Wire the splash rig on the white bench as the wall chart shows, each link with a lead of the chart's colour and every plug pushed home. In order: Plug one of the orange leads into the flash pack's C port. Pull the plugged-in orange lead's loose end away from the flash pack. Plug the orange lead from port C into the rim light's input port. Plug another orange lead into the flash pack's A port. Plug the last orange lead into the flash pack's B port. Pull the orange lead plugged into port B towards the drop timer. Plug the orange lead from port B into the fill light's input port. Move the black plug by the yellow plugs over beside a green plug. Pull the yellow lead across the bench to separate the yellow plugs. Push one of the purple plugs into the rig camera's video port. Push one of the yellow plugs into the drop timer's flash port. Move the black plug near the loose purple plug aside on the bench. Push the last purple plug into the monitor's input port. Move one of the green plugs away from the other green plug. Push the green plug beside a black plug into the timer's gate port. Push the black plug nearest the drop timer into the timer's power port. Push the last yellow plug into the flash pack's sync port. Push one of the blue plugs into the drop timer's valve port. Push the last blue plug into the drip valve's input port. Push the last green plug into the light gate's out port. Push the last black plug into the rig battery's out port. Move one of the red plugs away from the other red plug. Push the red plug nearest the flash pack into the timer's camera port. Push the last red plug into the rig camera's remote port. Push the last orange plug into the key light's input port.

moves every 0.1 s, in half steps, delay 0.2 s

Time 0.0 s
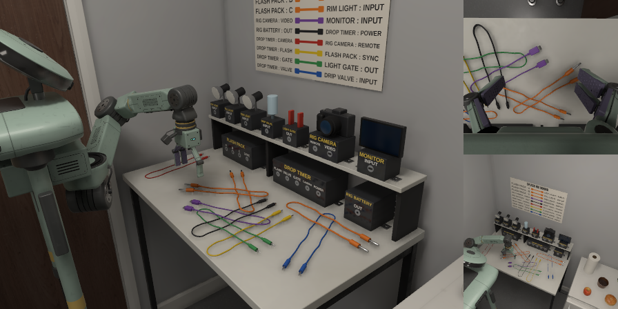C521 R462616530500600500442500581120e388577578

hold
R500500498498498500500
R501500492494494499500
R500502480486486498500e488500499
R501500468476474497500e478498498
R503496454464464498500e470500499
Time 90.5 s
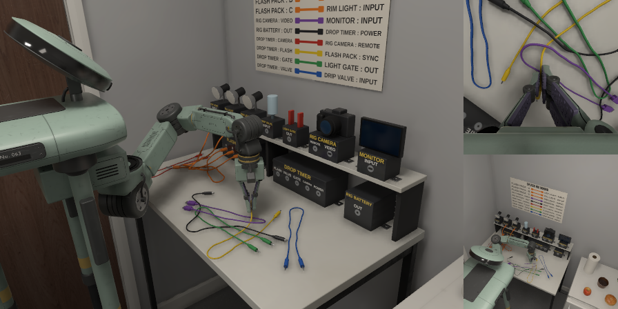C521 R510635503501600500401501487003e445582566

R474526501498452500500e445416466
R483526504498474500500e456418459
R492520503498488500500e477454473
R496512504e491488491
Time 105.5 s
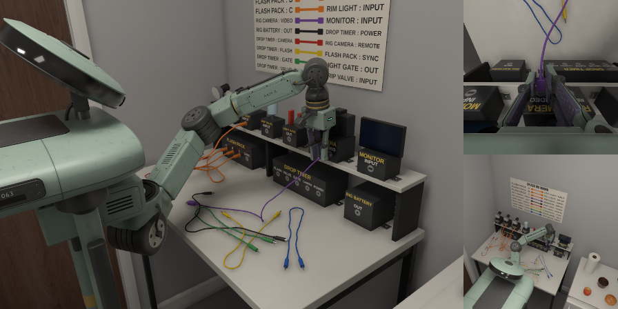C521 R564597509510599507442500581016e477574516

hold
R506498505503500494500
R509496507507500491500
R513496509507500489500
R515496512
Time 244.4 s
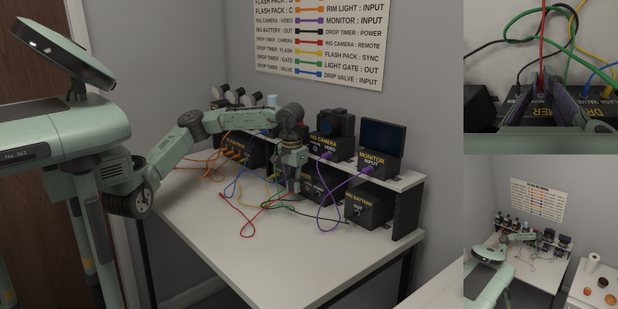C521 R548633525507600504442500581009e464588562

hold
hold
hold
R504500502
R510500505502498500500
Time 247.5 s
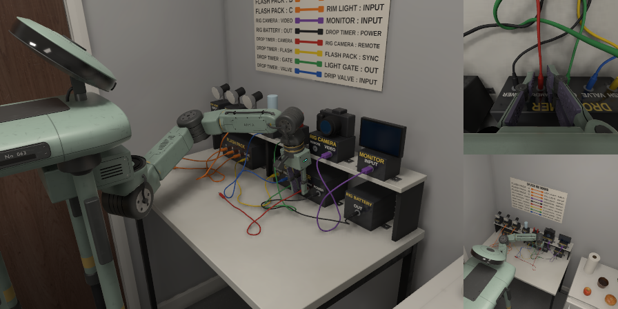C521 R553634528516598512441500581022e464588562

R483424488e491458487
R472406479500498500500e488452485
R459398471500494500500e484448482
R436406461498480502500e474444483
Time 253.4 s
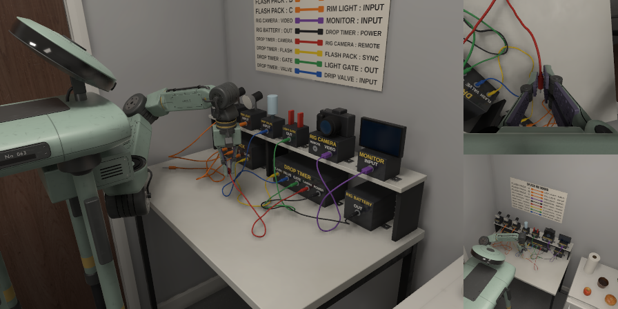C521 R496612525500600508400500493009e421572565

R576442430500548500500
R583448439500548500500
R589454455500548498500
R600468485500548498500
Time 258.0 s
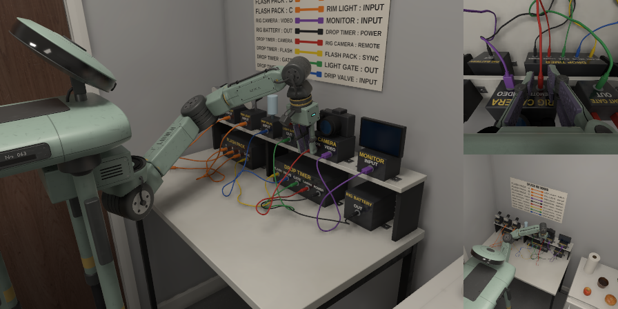C521 R557597522517598513441500581025e471573549

R460468478
R437468467500498500500e465476508
R412474462500492500500e448476518
R393486468498484502500e437482525
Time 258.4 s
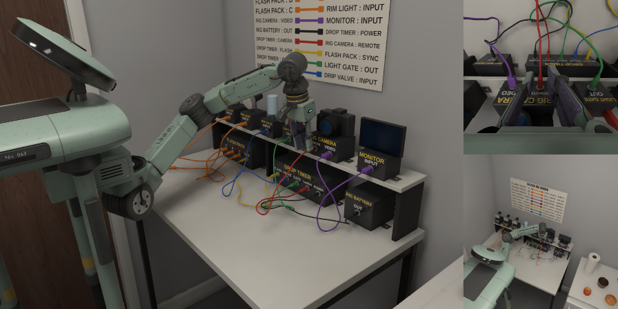C521 R553592520517598513441500581025e469571549

R382504489498470502500e424488532
R382520511498456504500e416494535
R385532526498450504500e408502536
R387538538496448504500e402508534
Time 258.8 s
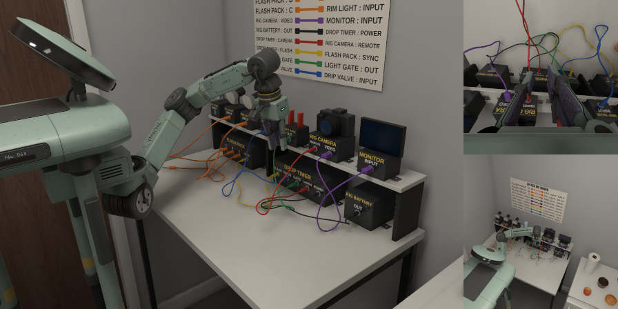C521 R531589514516597515431501572025e455567555

R390538548496448504500e394514531
R393534557496448504500e393518525
R394530565496446504500e387524518
R397524573496446504500e384526510
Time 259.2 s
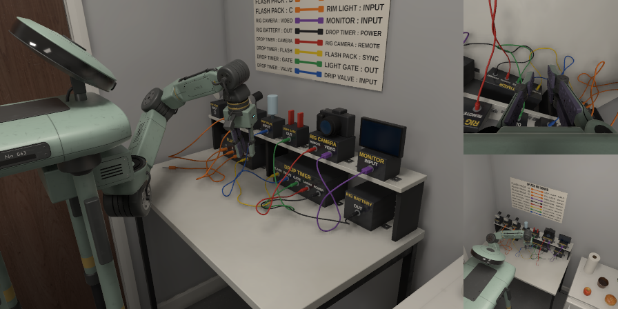C521 R506597522510598518409501541025e433568562

R407518578498448504500e391524500
R408514585498448504500e389520488
R410510589498448502500e388514476
R416506591498448502500e401512471
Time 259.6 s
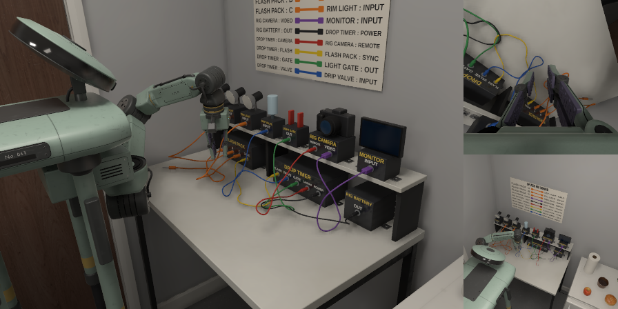C521 R485602537502598517400501503025e408574565

R417502596498446502500e409508464
R421500596498448500500e422504461
R421500596498448500500e435506467
R423500596498448500500e449510472
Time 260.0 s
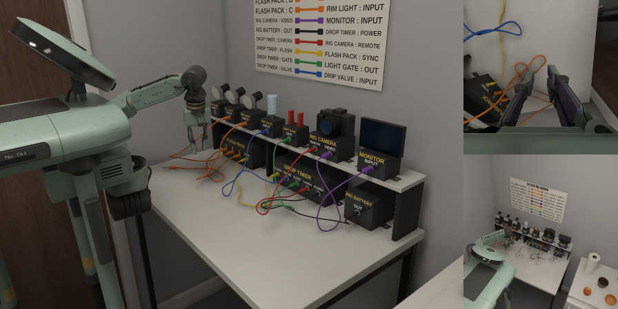C521 R466604557495599514407500464025e386577559

R423502598500448500500e455502469
R423502596500450500500e463492468
R421504598500448498500e472496477
R423512598500448498500e481504488
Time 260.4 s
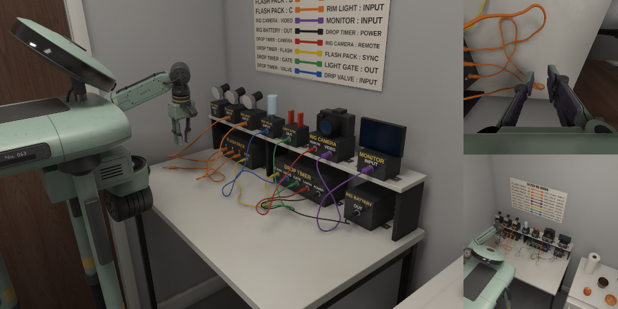C521 R449604578491599509428500431025e374579552

R427524597502448500500e488512497
R434534591502450500500e494512501
R450542571502456498500e496504498
R471544545502468498500e496502498
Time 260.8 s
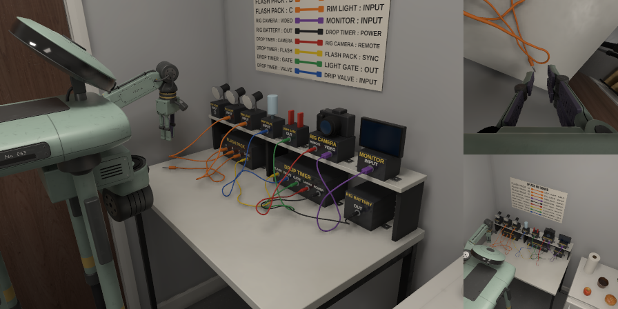C521 R432607599490599504460499408025e369579549

R487538523502482500500e496510502
R499526510502494500500
R502516504
R502506500
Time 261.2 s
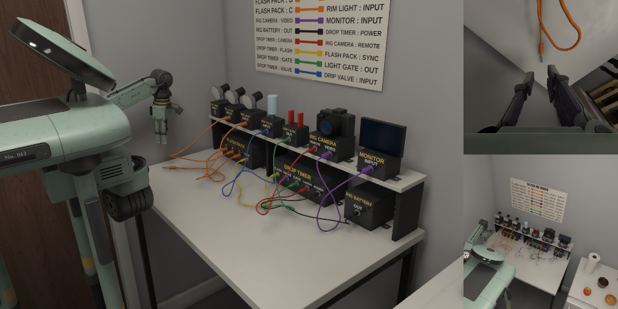C521 R424615610490599501483499401025e368581549

hold
R500502500
hold
hold
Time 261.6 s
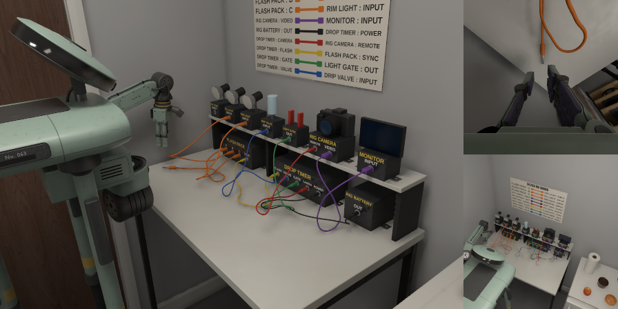C521 R424617610490599502484500401025e368582549

R503512506
R509528513
R512542515
R512550515500498500500
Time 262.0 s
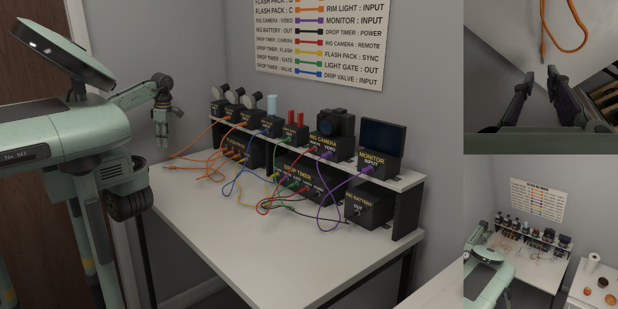C521 R425619610490599502484500401025e368583550

R513552511e503520512
R513554505e501518508
R517550494500498500500
R520544482
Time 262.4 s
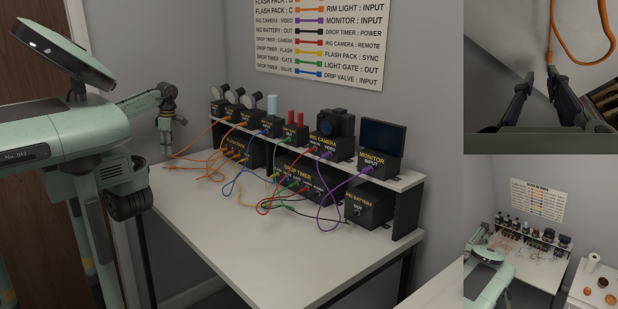C521 R427629614490599501485500401025e369588553

R520526478
R518514478
R514506481
R512502485
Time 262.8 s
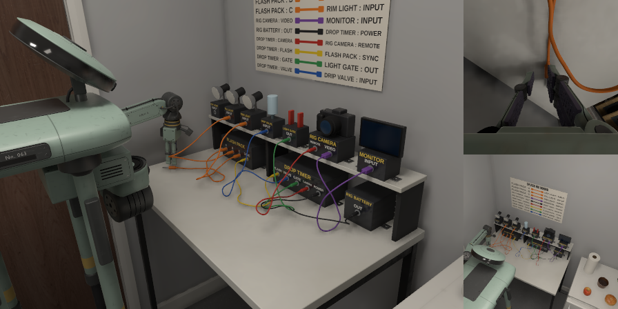C521 R432638611490599501486500401025e369592554

R507500491
hold
R500500498
hold
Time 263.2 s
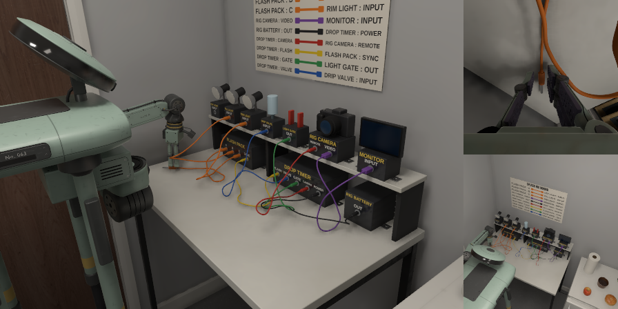C521 R434639607490599501485500401025e368592554

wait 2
R502504500500498500500
R502510500500496500500
R500514500
R498512500
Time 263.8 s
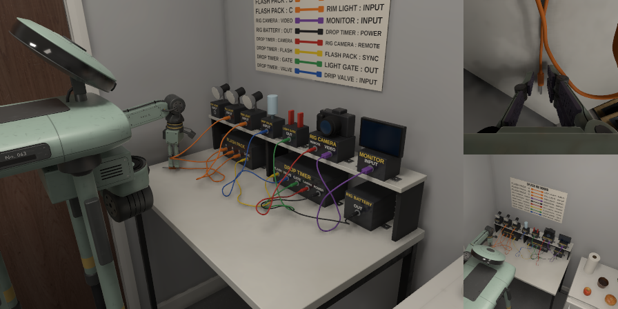C521 R434640607490599501487500401025e368592554

R498512500
R500512500
Re498496498
hold
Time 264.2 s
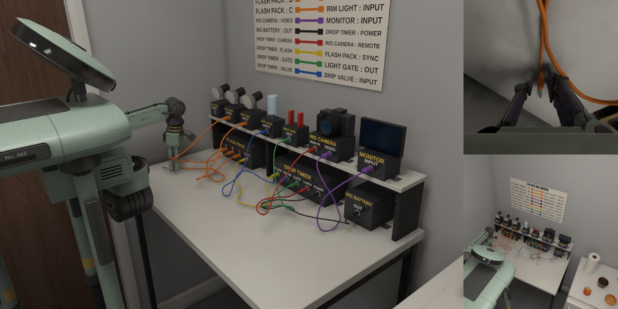C521 R434643607490599501487500401025e368594554

hold
R500500498500500500475
R500502500
hold
hold
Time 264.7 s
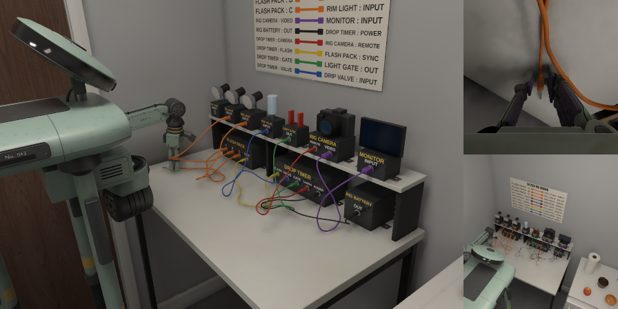C521 R434643607490599501487500401025e368593554

hold
hold
hold
hold
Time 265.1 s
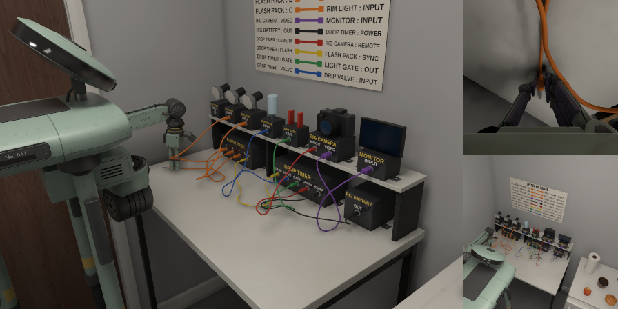C521 R434643607490599501487500401014e368593554

hold
hold
hold
hold
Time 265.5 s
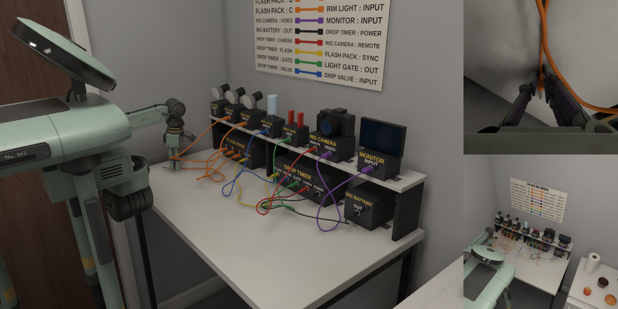C521 R434643607490599501487500401013e368593554

R496486504
R493468507
R491448513500506500500
R490436517500514500500
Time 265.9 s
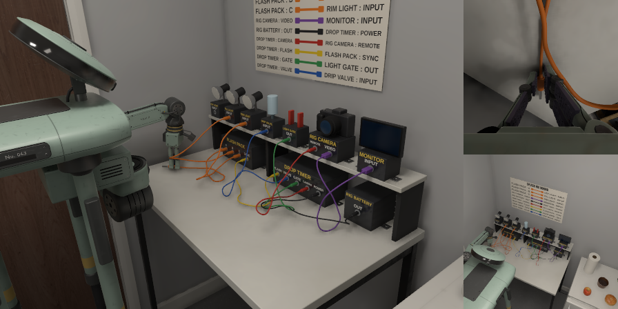C521 R434641608490599501487500401013e368593554

R492432519500536500500e512472499
R496430520500560502500e514472500
R504430523502574502500e516480504
R508432523502580500500e517488508
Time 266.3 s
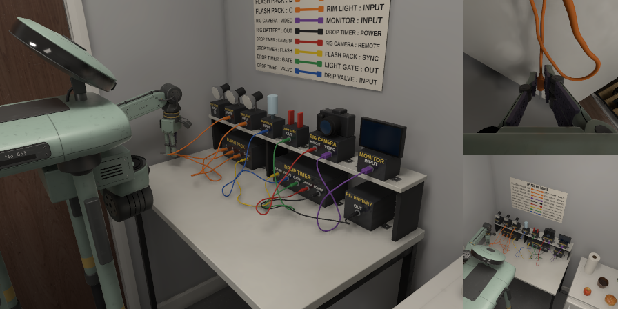C521 R432627611490599503467500406013e370588553

R512432523500586500500e523486511
R516434522500586500500e527484511
R521436524500584500500e533484514
R525436527500584502500e538486516
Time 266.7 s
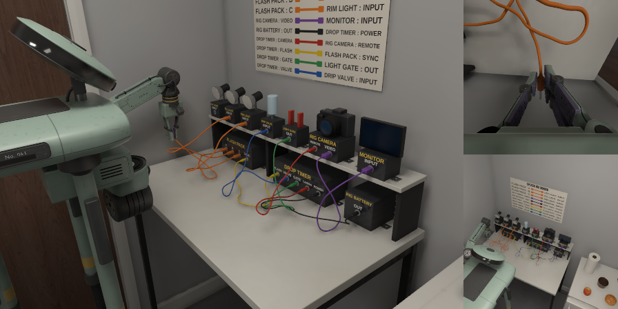C521 R434612617494599508418500443013e374584555

R529440529502586502500e546480519
R535446532502586500500e552482520
R544456535500586500500e562488523
R552470538500586500500e572490526
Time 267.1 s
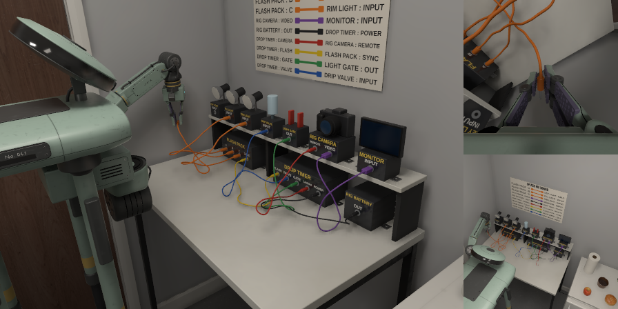C521 R440598623500599510400500503013e383580559

R556488540502584500500e572496526
R560502541502580500500e574502524
R560512541502564500500e574504520
R554518538502542500500e571504516
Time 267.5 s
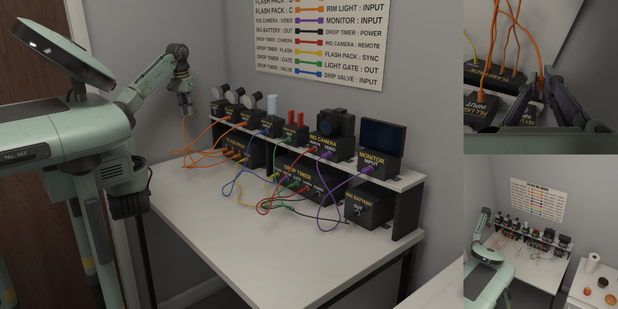C521 R451592631507600507422501563013e398578564

R539516528502520500500
R524512517
R511508509
R504504504502500500500
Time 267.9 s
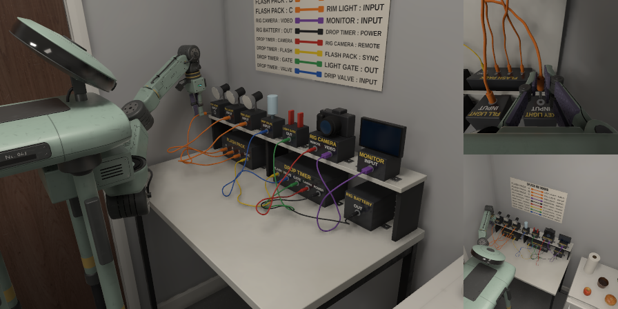C521 R461596638508600505441501581013e413579568

R502502502
hold
hold
hold
R504500502500498500500
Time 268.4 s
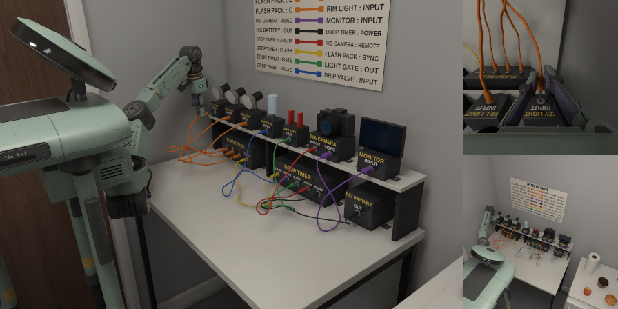C521 R462596639508599506441500581013e415579568

R508500505
R509500507500498500500
R509500507
R511500507
R515500510
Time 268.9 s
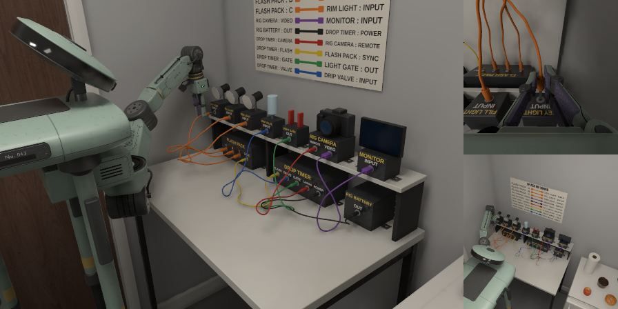C521 R464597640508599506440500580013e417579568

R517500512
R517500512
R519502514507500493500
R517502512511500487500
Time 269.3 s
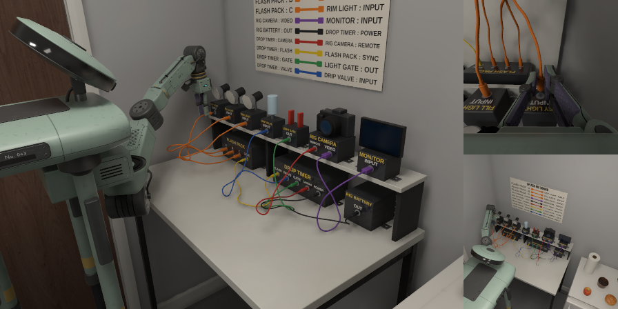C521 R466597641508600506440500580012e423579568

R521500514511500487500
R524502517507500489500
R521502514
R511500507
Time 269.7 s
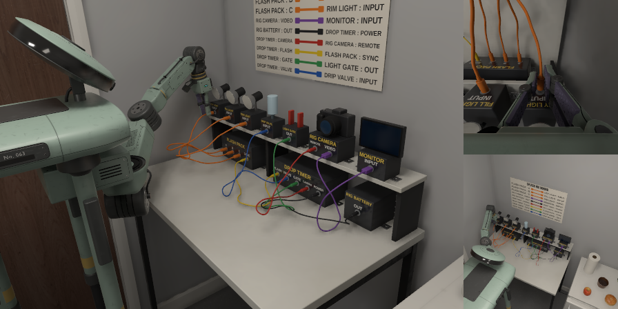C521 R468597643513599510440500580012e421580569

R504500502502500498500
R500500498502500500500
R498500498
hold
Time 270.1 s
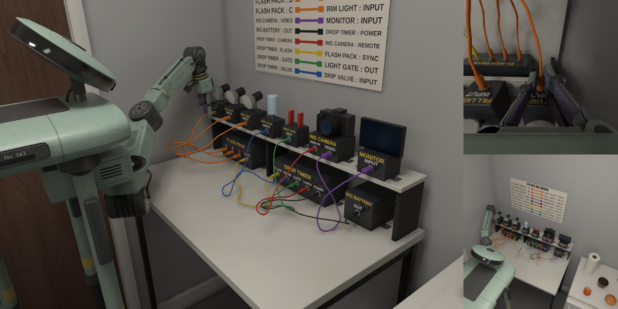C521 R470597644515598511440500580012e421580569

hold
R500500500500502498511
R502500500500500496500
hold
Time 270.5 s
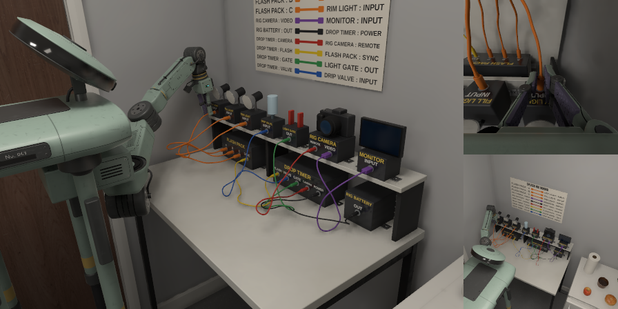C521 R470597644515598512440499580012e420580569

hold
hold
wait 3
R494486495
R485470490
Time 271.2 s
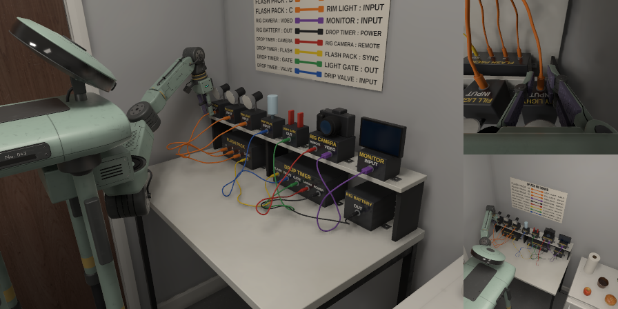C521 R470597644516598512440500580024e419581569

R474458481e481474488
R463454472500502500522e466474484
R456456465e451480485
R452464459500500500500
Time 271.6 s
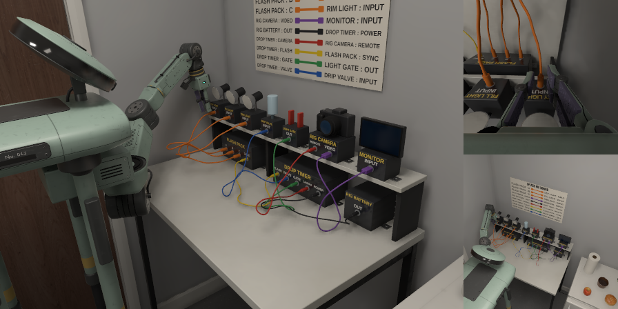C521 R467591642516598512440500580024e417578568

R449470454
R451474454
R456478459
R465484466
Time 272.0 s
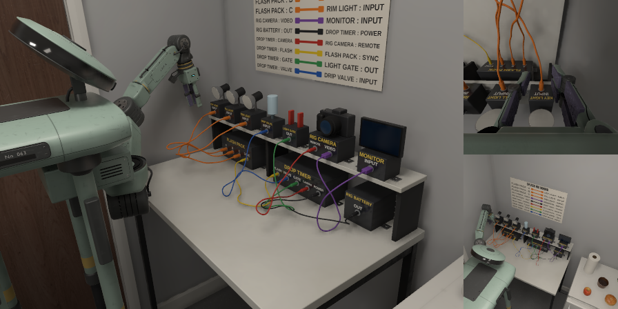C521 R456583633516598513440499580045e404575564

R480494480
hold
hold
hold
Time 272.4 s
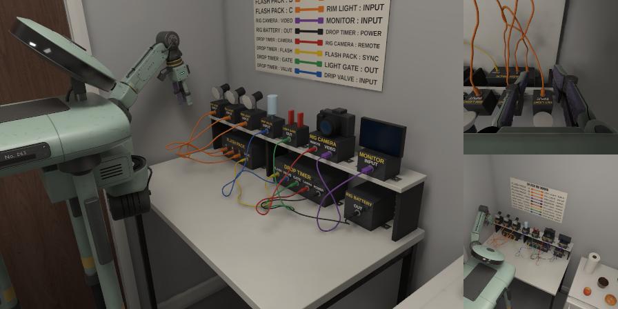C521 R449579626516598513440500580046e395575562

hold
hold
R500500500
hold
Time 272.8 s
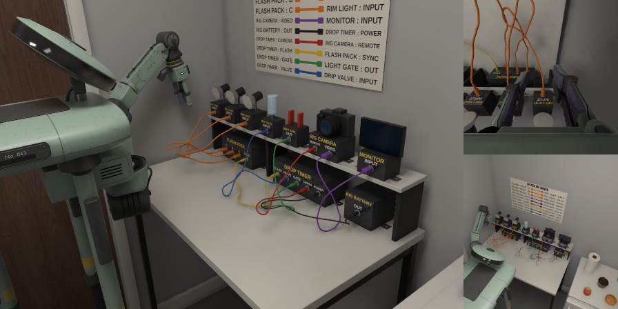C521 R449580626516598512440500580046e395575562

hold
hold
hold
hold
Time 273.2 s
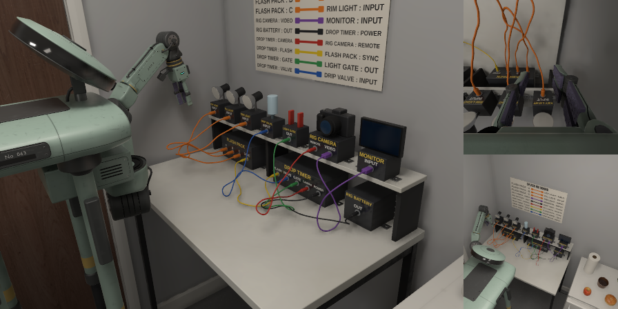C521 R449580626516598512440500580046e395575562

hold
hold
hold
hold
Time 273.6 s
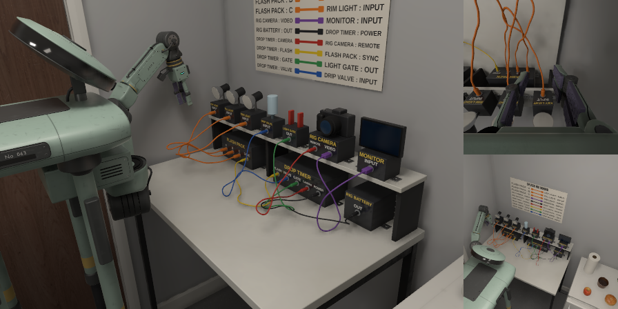C521 R449580626516598512440500580046e395575562

done
